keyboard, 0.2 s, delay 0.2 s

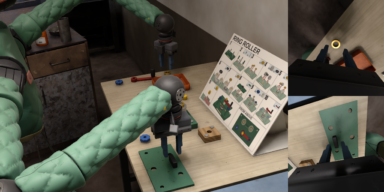R 37 640 853, 0 100 1, -96 0 -27, 32. L 61 650 1552, 0 100 0, 70 0 -71, 48. Camera 700, -4 46 89, 100 8 0

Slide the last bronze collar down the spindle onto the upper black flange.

-
